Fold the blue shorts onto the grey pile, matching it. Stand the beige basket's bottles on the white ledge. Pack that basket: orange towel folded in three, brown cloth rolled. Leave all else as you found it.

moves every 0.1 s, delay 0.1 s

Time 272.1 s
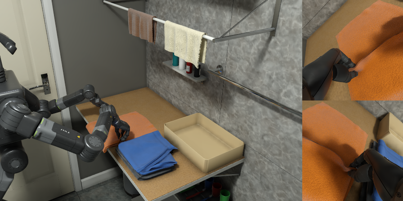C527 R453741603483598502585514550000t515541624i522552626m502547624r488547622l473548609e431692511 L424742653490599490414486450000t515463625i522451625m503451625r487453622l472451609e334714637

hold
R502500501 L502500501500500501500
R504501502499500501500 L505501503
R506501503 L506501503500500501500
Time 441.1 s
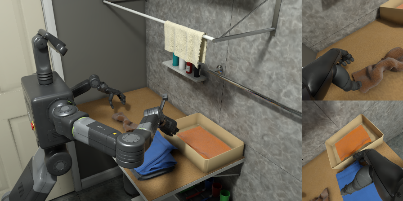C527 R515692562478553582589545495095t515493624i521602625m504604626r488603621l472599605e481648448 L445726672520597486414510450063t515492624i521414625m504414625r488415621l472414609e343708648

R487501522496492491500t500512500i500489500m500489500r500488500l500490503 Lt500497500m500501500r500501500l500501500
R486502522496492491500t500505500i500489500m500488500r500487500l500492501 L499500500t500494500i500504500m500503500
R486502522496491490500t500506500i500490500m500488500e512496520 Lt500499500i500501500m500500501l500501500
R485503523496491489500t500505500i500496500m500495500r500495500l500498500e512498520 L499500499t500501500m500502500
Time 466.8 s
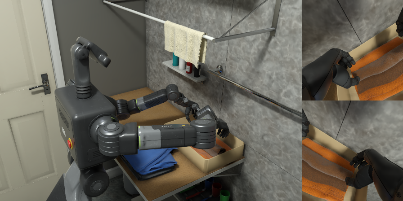C527 R583717570500599516585492553035t515522625i521571626m504572626r488572622l472574609e545650474 L559717611514599491412508453033t515478624i521429625m504430626r488428622l472426609e456698606

R501505509501496501500t500510500i500488500m500487500r500487500l500488500 L507505497499504500500t500490500i500511500m500508500r500512500l500512500
R501506508502496501500t500510500i500493500m500494500r500494500l500495500 L508506496498504499500t500490500i500505500m500506500r500505500l500505500
R501507508502496501500t500504499i500496499m500496499r500495499l500495500 L508507497498504499500t500496500i500505500m500503500r500505500l500504500
R502508508502496502500t500504500 L508508498498504499500t500496500
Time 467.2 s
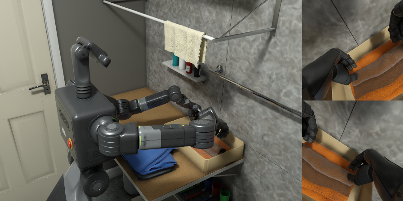C527 R583720575497598518581492558010t515534625i521558626m504559626r488560622l472563609e544653478 L563721609514598488409508458010t515466625i521440625m504441626r488440622l472438609e459697604

R502509507502496502500t500503499i500497499m500497499 L507508498498505499500t501496498i499504499m500502499
R502510506502495502500t500501500i500499500m500499500 L506509499498505499500t500498500i500502500m500501500
R502509504502495501500t500502499 L505509500498504499500
R502509503t500500501i500501500 L503510501498503499500
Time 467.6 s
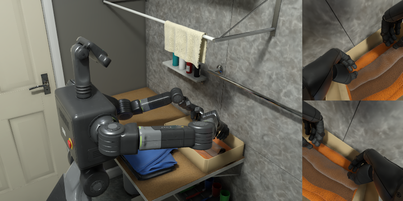C527 R584724577493598520578493562006t515536624i521556625m504557625r488558621l472560609e544655480 L566724609514598485407507464005t515463624i521443625m504443625r488442622l472440609e460696603

R502510501501498500500i500501500 L502510501499502500500
R502510501 L501511501
R501511501500500500500 L502510501
R501511501t500500499 L501511501
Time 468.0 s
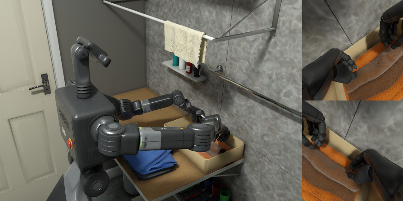C527 R586729578492598520576493564006t515536625i521557625m504557625r488558621l472560609e543659482 L568729609513598483406507466006t515464625i521443625m504443625r488442622l472440609e461696602

R501510501 L501510501
R500510500 L500510500
R500509500 L500509500
R500508500 L500509500
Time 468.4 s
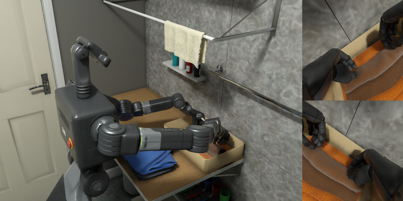C527 R587734578492598520576493564006t515536624i521557625m504557625r488558621l472560609e542663484 L568734610513598483406507466006t515464625i521443625m504443625r488442622l472440609e461697601

R499508500 L499508500
R499505500 L499504500
L499501500
hold
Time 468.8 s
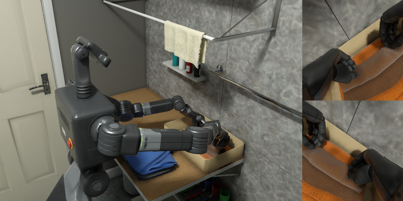C527 R587737579492598520576493564006t515536624i521557625m504557625r488558621l472560609e541664485 L569737610513598483406507466006t515464625i521443625m504443625r488442622l472440609e461697600

hold
R497499498 L497499499
R494498497t500500501 L495499497
R493498496 L493500497
R493498496t500500501 L492500496
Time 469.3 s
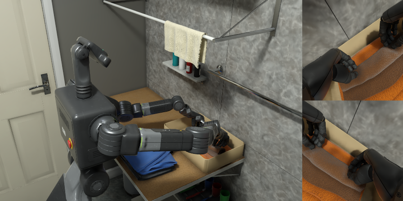C527 R586737578492598520576493564006t515536624i521557625m504557625r488558621l472560609e542664484 L568737609513598483406507466005t515463625i521443625m504443625r488442622l472440609e460698600

R492499496 L492500496t501500500
R491499496 L492499495
R490499495 L491500495
R490499494 L490500495t500501500
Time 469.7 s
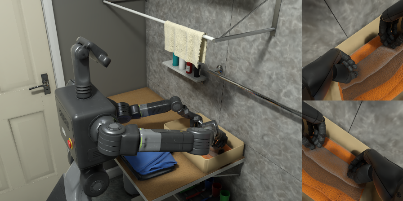C527 R582736576492598520577493564005t515537625i521557625m504557625r488558621l472560609e543663481 L564737608514598483406507466005t516463624i521443625m504443625r488442622l472440609e457701601

R490499494 L490499495t500502500
R490499494 L489499494
R489499495 L490499494t499502500
R489499495 L490500495t499500500
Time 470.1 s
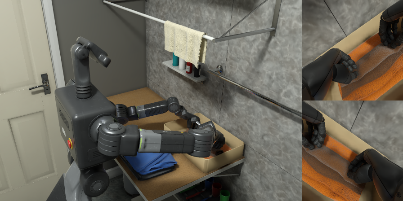C527 R579736574492598520577493564006t515537625i521557625m504557625r488558621l472560609e543663478 L561737606514598483406507466006t515464624i521443625m504443625r488442622l472440609e454703601

R490500495 L491500495m501500500
R491500495 L491500495t500499500
R492499496 L492500495i499499500
R493499496 L493499496
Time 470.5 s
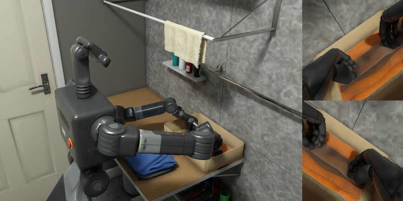C527 R575737572492598520577493564006t515537625i521557625m504557625r488558621l472560609e544663474 L557737603514598483406507466006t515464624i521443626m505442626r488442622l472440609e450706602

R493499497 L493499497
R494499497 L493499497
R495499498r500500501 Lm499500499r499500499
hold
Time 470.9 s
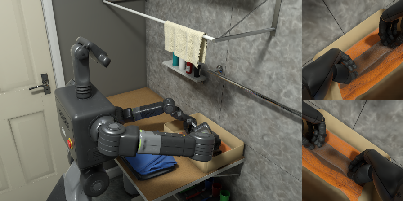C527 R573737571492598520576493564006t515537625i521557625m504557625r488558621l472560609e544663473 L555737602514598483406507466006t515464624i520442626m505442626r488442622l472440609e449707602

hold
Li501501500r500501500
hold
Rr500500499
Lm500501501
Lr501501500
L498500500
R497499499i500499501 L497500499r501502500
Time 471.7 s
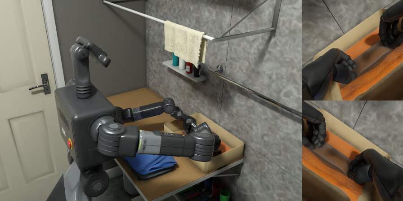C527 R573737571492598520576493564006t515537625i521557625m504557625r488558621l472560609e544663473 L555737602513598483406507466006t515464624i521443626m504443626r488442622l472440609e448707602

R495499498r499500500 L495500498m501500500
R494499497m500501500 L494500497
R493500496 L493500496
R492500496 L492500495
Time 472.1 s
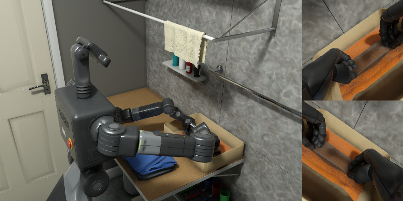C527 R571737570492598520577493564006t515537625i521557626m504558625r487558621l472560609e544663471 L553737601514598483406507466006t515464624i521443626m505443626r488442622l472440609e447708602

R491500496i500500499 L491500495r499501499
R492499496r501500500 L491500495
R492500495 L492500496m499500499e494501503
R493500496i500501500m500499500 L493500497
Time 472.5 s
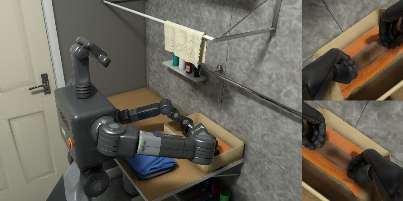C527 R569737568492598520576493564006t515537625i521556625m504558625r487558621l472560609e544664469 L550737600514598483406507466006t515464624i521443626m505443626r487443621l472440609e444710602

R494500497 L494499497
R495499498r500499500 L495500497
R496499498 L497499498r500500501
Lm500499501
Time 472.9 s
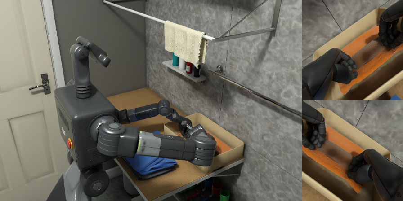C527 R567737567492598520576493564006t515537625i521557625m504557625r488558621l472560609e544664468 L548738599513598483406507466006t515464624i521443626m504443624r487443621l472440609e442710602

Lr501499501
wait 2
R498499499 L498499499r500499500
R497498499 L497498499
R497497499 L497497499
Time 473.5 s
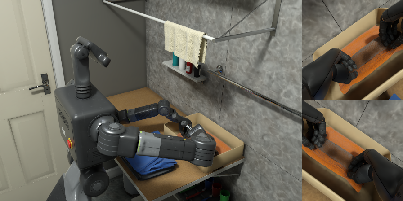C527 R566737567492598520576493564006t515537625i521557625m504557625r488557621l472560609e544664467 L548737598513598483406507466006t515464624i521443626m504442625r488442622l472440609e442710602

R497496499 L497496499
R498495499 L497496499
R498495499 L498496499
R498495499 L498496499
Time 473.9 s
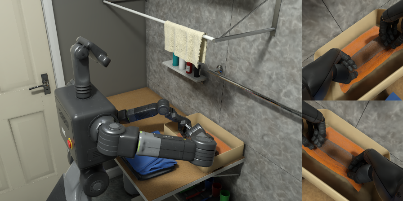C527 R565736567492598520577493564006t515537625i521557625m504557625r488557621l472560609e544663466 L547736598513598483406507466006t515464624i521443626m504442625r488442622l472440609e442711603

R498495499 L498495499
R498494500 L498494500
R499493500 L499492500
R499492500e501492501 L499491500
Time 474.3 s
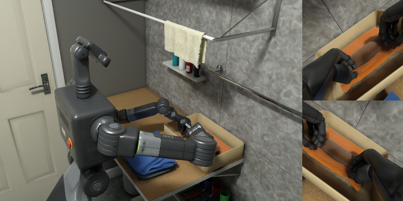C527 R565734566492598520577493564006t515537625i521557625m504557625r488557621l472560609e544662466 L547734598513598483406507466006t515464624i521443626m504442625r488442622l472440609e442710603

R499490500 L499490500
R499488500 L500488500
R500487500 L500486500
R500485500 L500485500
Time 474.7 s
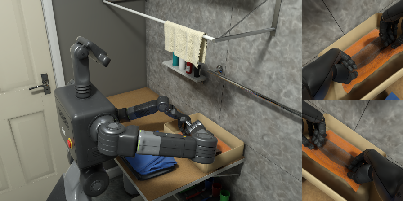C527 R565730566492598520576493564006t515537625i521557625m504557625r488557621l472560609e545660466 L547730598513598483406507466006t515464624i521443626m504442625r488442622l472440609e442709604

R500486500 L500485500
R500487500 L500486501
R500489501 L501488500
R500493500 L500493500
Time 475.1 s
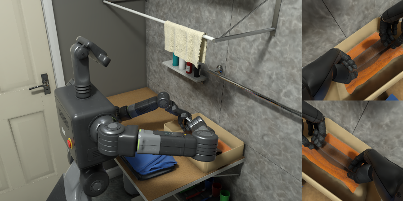C527 R566725567492598520576493564006t515537625i521557625m504557625r488557621l472560609e545657465 L548725598513598483406507466006t515464624i521443626m504442625r488442622l472440609e444707605

hold
hold
hold
hold
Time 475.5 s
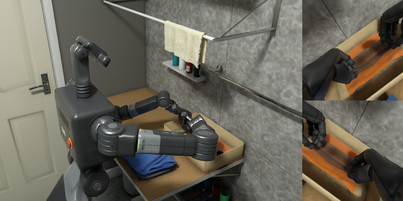C527 R566724567492598520576493564006t515537625i521557625m504557625r488557621l472560609e545656465 L548724598513598483406507466006t515464624i521443626m504442625r488442622l472440609e445707605

hold
hold
hold
hold
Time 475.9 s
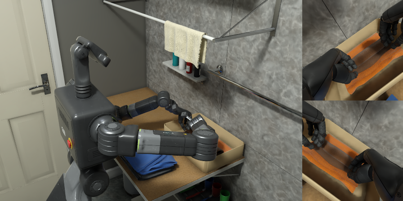C527 R566724567492598520576493564006t515537625i521557625m504557625r488557621l472560609e545656465 L548724598513598483406507466006t515464624i521443626m504442625r488442622l472440609e445707605

hold
hold
R503499503t500499499i500501500m500501500r500501500 L504499502t500502500i500498500m500499500r500499500l500499500
R508499505t500493499i500506500m500507500r500507500l500506500 L508499505t500507500i500492500m500493500r500493500l500493500
R510499506t500490500i500510500m500510500r500509500l501507500 L511499506t500510500i500490500m500491500r500492500l500492500
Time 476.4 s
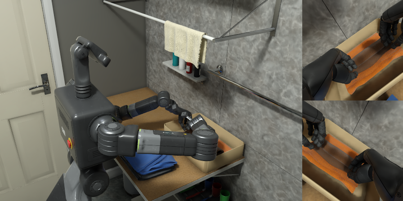C527 R567724567492598520577493564006t515536624i521558625m504558625r488558621l472560609e545656466 L549724599513598483406507466007t515464624i521442625m504442625r488441622l472439609e446706605

R511499507t500491500r500509500l501508500 L511499507r500492500l500492500
R511499507l500505500 L511500507
R512500507 L512500507
R513501508 L513501507
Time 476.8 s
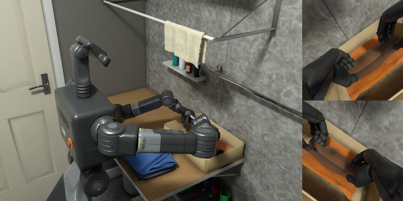C527 R572724570492598520576493564025t515527624i521567625m504567625r488568621l473569610e545656470 L554725602513598483406507466025t515473624i521433625m504433625r488432622l472431609e450703604

R514501508 L514502508
R514502508 L514502509
R514502508 L514502509
R514503508 L514503508
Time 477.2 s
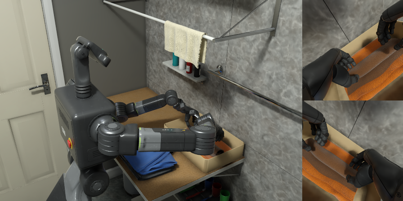C527 R578726574492598520576493564026t515527624i521567625m504567625r488568621l472570610e544657476 L560726605513598483406507466026t515474624i521433626m504433625r488432622l472430609e455700604

R515504509 L514505508
R514507508 L514507508
R513510507 L513509508
R510511506 L510510506
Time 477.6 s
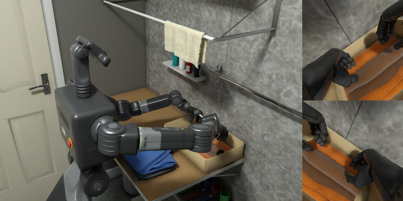C527 R584728577492598520576493564026t515527624i521567625m504567625r488568621l472570610e543658480 L566728609513598483406507466026t515474624i521433626m504433625r488432622l472430609e459697602

R507510505 L507510505
R504510503 L505510502
R503509502 L503510501
R502510500 L501511501
